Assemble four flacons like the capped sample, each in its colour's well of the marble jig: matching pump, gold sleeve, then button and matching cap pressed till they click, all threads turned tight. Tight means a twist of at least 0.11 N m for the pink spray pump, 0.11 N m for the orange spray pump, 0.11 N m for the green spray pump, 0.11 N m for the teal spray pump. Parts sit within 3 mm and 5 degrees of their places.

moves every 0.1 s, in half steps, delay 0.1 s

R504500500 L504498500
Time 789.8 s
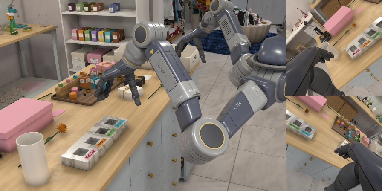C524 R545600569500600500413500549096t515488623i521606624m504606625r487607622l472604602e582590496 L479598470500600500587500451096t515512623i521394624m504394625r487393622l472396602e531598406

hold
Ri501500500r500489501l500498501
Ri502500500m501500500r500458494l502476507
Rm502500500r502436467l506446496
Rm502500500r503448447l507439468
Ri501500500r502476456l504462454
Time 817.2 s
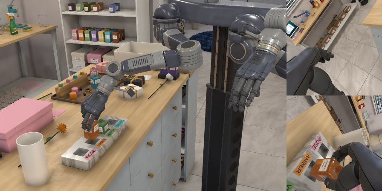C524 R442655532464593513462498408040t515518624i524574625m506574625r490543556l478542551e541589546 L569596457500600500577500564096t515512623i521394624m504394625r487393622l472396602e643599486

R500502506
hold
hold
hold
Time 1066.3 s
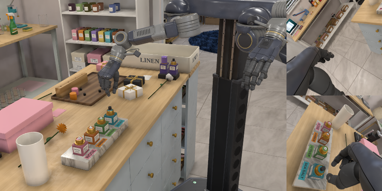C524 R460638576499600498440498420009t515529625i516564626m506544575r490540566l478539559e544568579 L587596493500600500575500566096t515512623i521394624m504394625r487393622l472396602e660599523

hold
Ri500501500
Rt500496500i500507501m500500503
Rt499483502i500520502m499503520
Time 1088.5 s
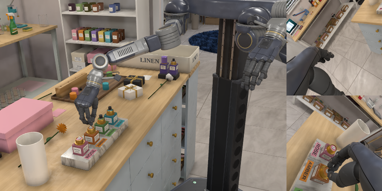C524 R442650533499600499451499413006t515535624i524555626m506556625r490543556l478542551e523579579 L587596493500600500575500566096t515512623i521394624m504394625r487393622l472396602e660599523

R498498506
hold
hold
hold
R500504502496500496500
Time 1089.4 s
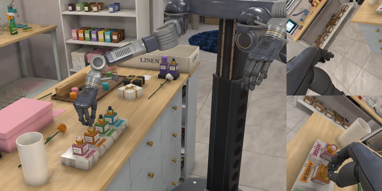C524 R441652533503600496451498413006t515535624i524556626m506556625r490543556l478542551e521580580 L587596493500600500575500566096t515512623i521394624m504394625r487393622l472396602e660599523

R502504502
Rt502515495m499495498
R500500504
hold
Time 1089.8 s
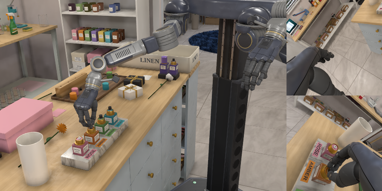C524 R442653533503600496451498413006t515535624i524555626m506556625r490543556l478542551e521581580 L587596493500600500575500566096t515512623i521394624m504394625r487393622l472396602e660599523

hold
Rt502511496i498492497m500496498
R500500504t501504499i499497499m500499499
R500496504t500499500i500501500m500501500
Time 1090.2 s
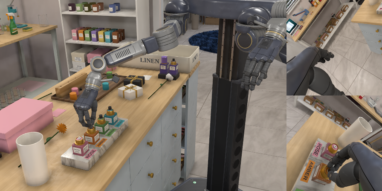C524 R442653533503600496451498413006t514535624i524555626m506557625r490543556l478542551e521581580 L587596493500600500575500566096t515512623i521394624m504394625r487393622l472396602e660599523

R500492504t500498500i500502500m500502500
R502484506t500497500i500503500m500503500
R502480510t500496500i500504500m500504500
R504484522502500504500t501494500i499510499m500507500r500498504l500499504
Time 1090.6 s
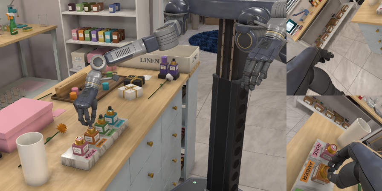C524 R442651533503600496451498413012t514532624i524558626m506559625r490543556l478542551e521580580 L587596493500600500575500566096t515512623i521394624m504394625r487393622l472396602e660599523

R503492532504500508500t501497500i499507499l500499503
R502500524504500506500m501503500r500498507l501498506
R500506510l500500503
R500514506l500500503e496502502
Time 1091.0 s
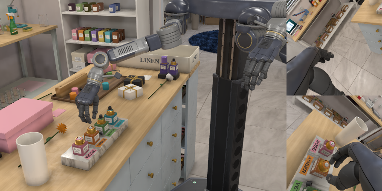C524 R442650538499600499451498413022t515528624i523566625m506565625r490541561l478540556e524579579 L587596493500600500575500566096t515512623i521394624m504394625r487393622l472396602e660599523

R500522508i500499500r500500502l500500502
R500522510r500500502
R500522510r500500502
R500528512l501500501
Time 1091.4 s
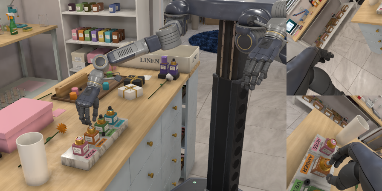C524 R442653538499600497451497413022t515528624i523565625m507565625r490541564l478540558e524580579 L587596493500600500575500566096t515512623i521394624m504394625r487393622l472396602e660599523

R500532512r500499501
R500532512
R500530512i501500501l500499501
R500518508506500498500
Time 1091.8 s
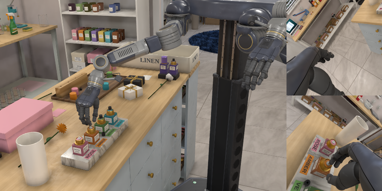C524 R442653538498600495451495413021t515528624i523565625m507565625r490540566l479540559e523580580 L588596493500600500575500566096t515512623i521394624m504394625r487393622l472396602e660599522

R502502506
R504488502i500501501
R504476500e506484498
R504476500
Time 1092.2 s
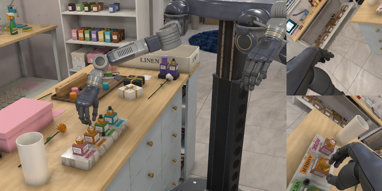C524 R441652538499600498451498413022t515528624i524566626m507565625r490540566l478539560e524580579 L587596492500600500576500566096t515512623i521394624m504394625r487393622l472396602e660599522

hold
hold
hold
hold
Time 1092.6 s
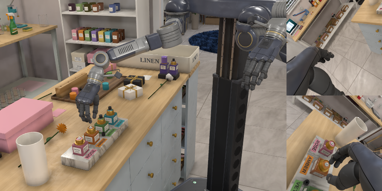C524 R442649538499600498451498413022t515528624i524566626m507565625r490540566l478539560e524578579 L587596493500600500575500566096t515512623i521394624m504394625r487393622l472396602e661599524

hold
R500494504t500501500i500499499m500499500
R502488504
R502486502
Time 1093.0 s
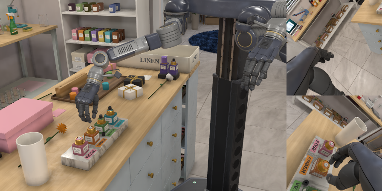C524 R442649538499600498451498413021t515529624i524565625m506565625r490540566l478539560e524578579 L587596493500600500575500566096t515512623i521394624m504394625r487393622l472396602e660599524

R500488502
hold
R500498504
hold
hold
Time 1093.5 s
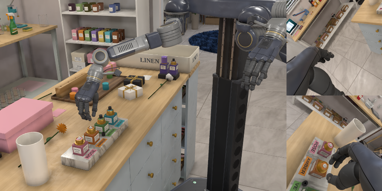C524 R442647538499600498451498413020t515529624i524565625m506564625r490540566l478539560e525577579 L587596493500600500575500566096t515512623i521394624m504394625r487393622l472396602e661599524

hold
Rt499496501i499506502m499497498
Rt499483502i498519503m499485486
Rt500473502i496528502m499479468
Rt501465498i493532497m500486460
Rt501474497i494522496m501494465
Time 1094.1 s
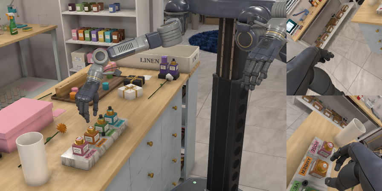C524 R442647538499600498451498413036t514515627i522583628m505549610r490540566l478539560e525577579 L587596493500600500575500566096t515512623i521394624m504394625r487393622l472396602e661599524

Rt500484496i495513496m501500482
Rm500500492
hold
R502496504500502502500t500507501i500496501
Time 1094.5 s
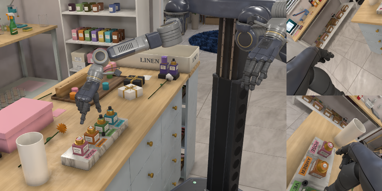C524 R442647538499600498451498413070t515488623i515604624m506544576r490540566l478539560e525577579 L587596493500600500575500566096t515512623i521394624m504394625r487393622l472396602e661599524

R510486508502508508500t500515501i500488501
R520478512506516516500t500517501i500488500
R528484517510524524500t500514500i500492499
R532494519511530530500t500514500i499491499e598524498
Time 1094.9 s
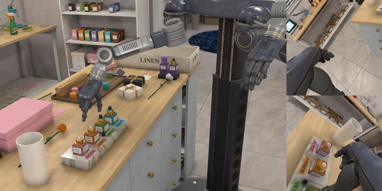C524 R443645539493600501446497416051t515501624i515592626m506544575r490540566l478539560e532576578 L587596493500600500575500566096t515512623i521394624m504394625r487393622l472396602e661599524

R532504519513534532500t500515500i500487500e600544506
R530510517517534532500t500514500i500487500e590568514
R528524515519532532500t500510500i500488500e576594523
R526536513517530528500t500508500i500488500
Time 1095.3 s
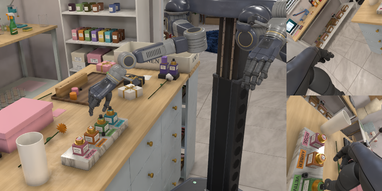C524 R450645543471594516428490431028t515518624i515579625m506544575r490540566l478539560e553585579 L587596492500600500575500566096t515512623i521394624m504394625r487393622l472396602e661599524

R518546510512522520500t500497500i500497500
R510552510506514512500t501503499i501495499m500500499r500500499l500500499
R504534508t501501500i500497500m501500500r500501500l501500500
R502510504t500503500
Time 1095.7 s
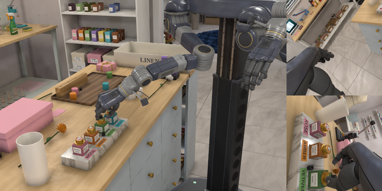C524 R453654545460587530420483442020t515522624i516571625m506544574r490540566l478539560e561606586 L587596492500600500575500566096t515512623i521394624m504394625r487393622l472396602e660599523

R502500502t500502501i499497501r500500501
Rt499500500i500499500
Rt500506499i500493498m499500499r500500499l500500499
Rt500502500i500499500m499500500r499500500l500501500
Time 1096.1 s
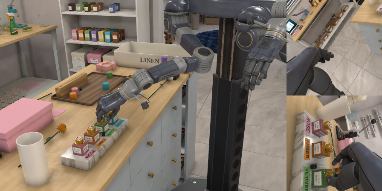C524 R454656545460586530420483443015t515525624i515567626m507544574r490540566l479539560e561608586 L587596493500600500575500566096t515512623i521394624m504394625r487393622l472396602e660599523

R500514504t500505499i500495499r500500499
R500540502t501508498i501492498m500500497r500500497l500500498
R500554502t500499500i500501500m500500501r500500501l500499500e490528510
R500552502t500497501m500500501r500500501l500500501
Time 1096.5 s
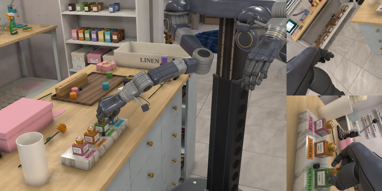C524 R454660545460587530420483443006t515531623i516561624m506544573r490540565l479539559e560610587 L587596493500600500575500566096t515512623i521394624m504394625r487393622l472396602e660599523

R500536504
R500514502500500500500
R504500500
R508500498i499501500
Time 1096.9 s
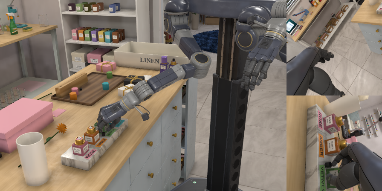C524 R454668545460586530420483443011t515528624i515565625m506544574r490540566l479539560e558615589 L587596493500600500575500566096t515512623i521394624m504394625r487393622l472396602e660599523

R510500496
R512500496i499501500
R512498496i500501501
R512498494
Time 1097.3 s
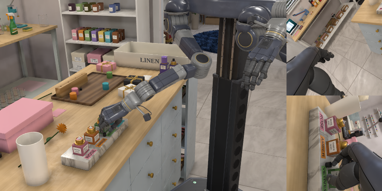C524 R456668544460587530420483443012t515528624i515566625m506544574r490540566l479539560e559615589 L587596493500600500575500566096t515512623i521394624m504394625r487393622l472396602e660599523

R510496494
R506492500
R502482502
R500470504i500499499
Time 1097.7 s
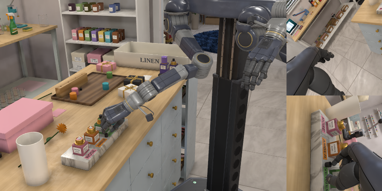C524 R458667542460586530420483443012t515528624i515567626m506544574r490540566l479539560e560615590 L587596493500600500575500566096t515512623i521394624m504394625r487393622l472396602e660599523

R500472504e504480490
R500484504
hold
hold
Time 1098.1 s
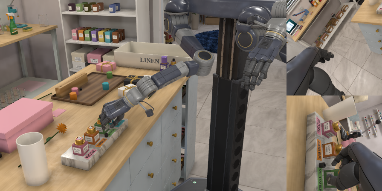C524 R458663542460587530420483443011t515528624i515565625m506544574r490540566l479539560e561612588 L587596493500600500575500566096t515512623i521394624m504394625r487393622l472396602e660599523

hold
R498486500506494500500
R498476496514488502500
R496480494520482504500
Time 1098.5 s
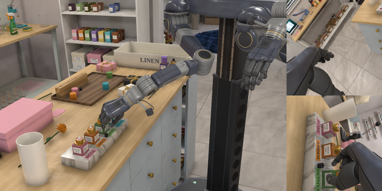C524 R457660542459585532422485440011t515528624i515565625m506544574r490540566l479539560e561611588 L587596493500600500575500566096t515512623i521394624m504394625r487393622l472396602e660599523

R496492492524476504500
R496500492524474504500
R496506494520478506500
R498512496516482506500
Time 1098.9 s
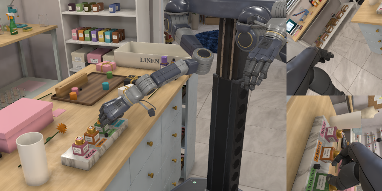C524 R456659540450577539434494425011t515528624i515565625m506544574r490540566l479539560e560609587 L587596493500600500575500566096t515512623i521394624m504394625r487393622l472396602e660599523

R500516500512488504500
R500512502506494502500
hold
hold
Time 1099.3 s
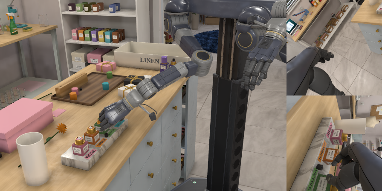C524 R456662539444573540440498420011t515528624i515565625m506544574r490540566l479539560e559612588 L587596493500600500575500566096t515512623i521394624m504394625r487393622l472396602e660599523

hold
R500516502e492504500
R500534502e490516506
R498536504e488522508
R500530504e490520508
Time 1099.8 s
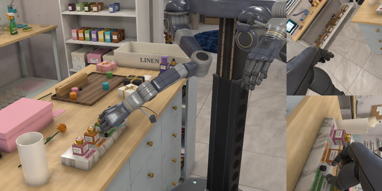C524 R456666539444573540440498420011t515528624i515565625m506544574r490540566l479539560e558613588 L587596493500600500575500566096t515512623i521394624m504394625r487393622l472396602e660599523

R502516502e494510504
hold
hold
hold
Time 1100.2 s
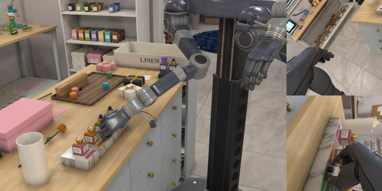C524 R456670539444573540440498420011t515528624i515565625m506544574r490540566l479539560e557616589 L587596493500600500575500566096t515512623i521394624m504394625r487393622l472396602e660599523

hold
Rt500504500i500497500
Rt500505500i500496500
hold
Rt500504500i500496500
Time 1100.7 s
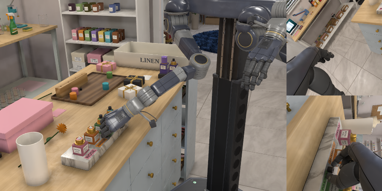C524 R456670539445573540440498420006t515531624i515563625m506544574r490540566l479539560e557616589 L587596493500600500575500566096t515512623i521394624m504394625r487393622l472396602e660599523

Rt500504500i500496500
Rt500504500
Rt500502499l500500499
Rt500506498i501494498m500500497r500500498l500500498
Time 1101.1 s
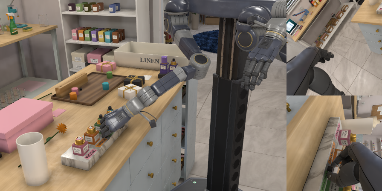C524 R456670539445573540440498420003t515534625i515561626m506544574r490540566l479539560e557616589 L587596493500600500575500566096t515512623i521394624m504394625r487393622l472396602e660599523

R500494504r500500497l501500497
R500466504t500508498i501492498m500500497r500500497
R500434504m500500497r500500497l501501497
R500406510498500498500t501506498i501495498m500500497r500500497e520438478
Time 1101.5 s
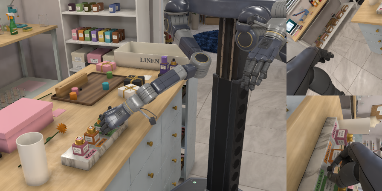C524 R456663539444573540440498420002t515535624i516559626m506544571r490540563l479540557e559612588 L587596493500600500575500566096t515512623i521394624m504394625r487393622l472396602e660599523

R496394524494500494500t501504499i501496499m500500497l500500498e525412474
R489418556486500484500m500500497r500501498l500500498e517386472
R482450586481500472500m500500499l500500499e493356472
R482472598477500466500r500501500e462370477
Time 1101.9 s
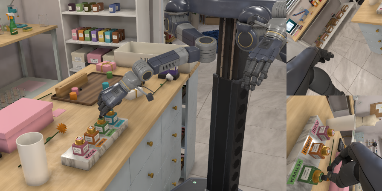C524 R454646547452581534440498420002t515534624i516560626m506544567r490540560l479540554e563595583 L587596492500600500575500566096t515512623i521394624m504394625r487393622l472396602e660599523

R482484596473498463500e442412485
R480490588471498461500t501505499e426438489
R482492580471498461500t501506498i500494498e408450492
R483494576471498461500t501507498m500500499r500501499e394458498
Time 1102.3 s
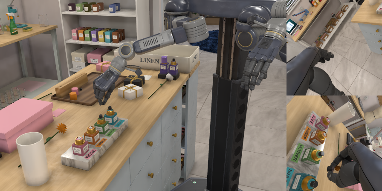C524 R451644568481597512439498421002t515535624i516559626m506544568r490541560l479540554e546570579 L587596493500600500575500566096t515512623i521394624m504394625r487393622l472396602e660599523

R483496574469498461500t501508498i501493498m500500498l500501499e378464508
R485500576469498461500t501507498i501493498r499501498e374472518
R485500576471498461500e367484531
R482504578471498459500m500500499l500500499e363498543
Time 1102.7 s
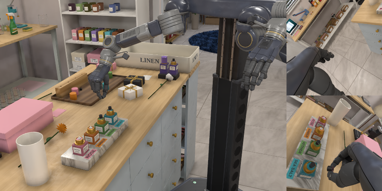C524 R448643581506599492440497420001t515535624i516559625m506544566r490542559l478541553e526564581 L587596493500600500575500566096t515512623i521394624m504394625r487393622l472396602e660599523

R482508580471500459500t501505499i501495498e363512557
R484518582471500459500t501504499l501500500e367526571
R484528586469500459500t500504499m500500501r500500501l501499501e372540586
R482548590471500463500i500496499m500500502e382562598
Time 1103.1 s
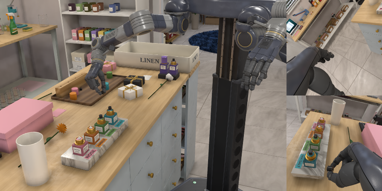C524 R446646597536589471440498420002t516534624i516559625m506544565r490542558l478541553e496566593 L587596493500600500575500566096t515512623i521394624m504394625r487393622l472396602e660599524

R482572592473500465500r500499502l500499501e396582610
R487594576479500472500l500500501e426594601
R491606554486500484500e456596583
R497594530494500492500t501505499i501494499e477578562
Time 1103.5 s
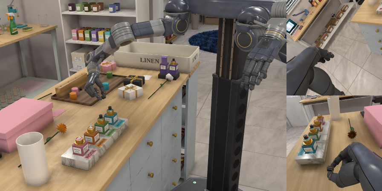C524 R443663614556571456440498420002t515535624i516560625m506544567r490541560l478540554e474583615 L587596493500600500575500566096t515512623i521394624m504394625r487393622l472396602e660599523

R500574514498500496500t501506498i501494498
R502546504t501507498i501493498r500501499l501500499
R502516502i501492498m500500499r500501498
Rt500505499i501495499
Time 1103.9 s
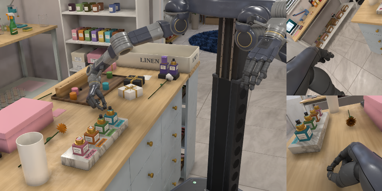C524 R443677617558568455440498420002t516535624i516559625m506544567r490542560l478540554e471597625 L587596493500600500575500566096t515512623i521394624m504394625r487393622l472396602e660599524

Rt500504499i501496499
Rm500500501r500500501l500500501
hold
hold
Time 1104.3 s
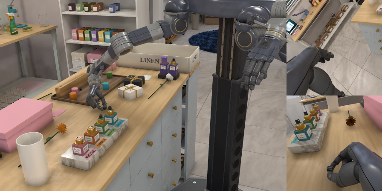C524 R443677617558568455440498420002t515534624i516559626m506544567r490542560l478540554e471597625 L587596493500600500575500566096t515512623i521394624m504394625r487393622l472396602e660599524

R502500500
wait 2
R500508502498500500500
R500518502
R502518502
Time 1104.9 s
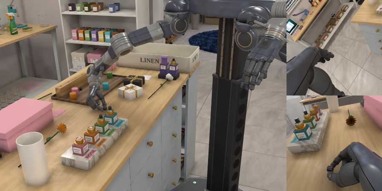C524 R443678616558568455440498420002t515534624i516559626m506544567r490542560l478540554e471598625 L587596493500600500575500566096t515512623i521394624m504394625r487393622l472396602e660599524

R502512502
hold
hold
R502502500
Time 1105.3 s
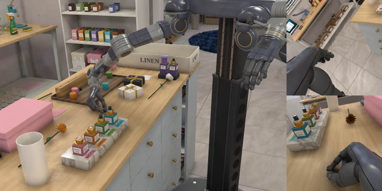C524 R443680617558568455440498420002t517535624i516559626m506544567r490542560l478540554e471600627 L587596493500600500575500566096t515512623i521394624m504394625r487393622l472396602e660599524

Rt499505499i500494498
Rt499504499i500495499
Rt499501500i500499500
Rt500499500i500501500
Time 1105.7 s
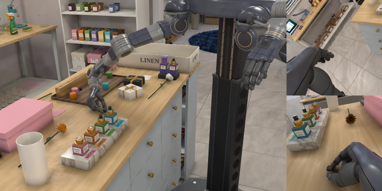C524 R443680616558568455440498420002t517534624i516559626m506544567r490542560l478540554e471600626 L587596493500600500575500566096t515512623i521394624m504394625r487393622l472396602e660599524

Rt500498500i500503500
Rt500496500i500504500
Rt500495500i500505500
Rt498494500i499506500m500500502r500500502l500500502
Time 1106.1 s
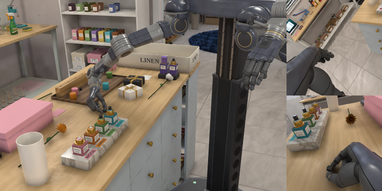C524 R443680616558568455440498420005t518532624i516561625m506544568r490542560l478540554e471600626 L587596493500600500575500566096t515512623i521394624m504394625r487393622l472396602e660599524

Rt497494500i499506500m500499504l501499503
Rt497495500i499505500
Rt496495500i499504500m500499504r500500502l501499503
Ri499503500m500500502r500500502l500500502
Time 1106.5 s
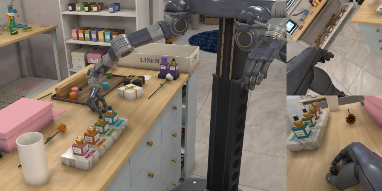C524 R443680616558568455440498420011t517528624i515567625m507543571r490542562l479539557e471600626 L587596493500600500575500566096t515512623i521394624m504394625r487393622l472396602e660599524

Rt498501500i500499500m500500502r500498503l500500502
Rt499506499i501494499m500501499r500499501l500500499
R500498504t499507499i501493499m500500497r500500497l501500497
R500492502r500500497
R502468502t499504499i500497499m500500497r500500497l501501497
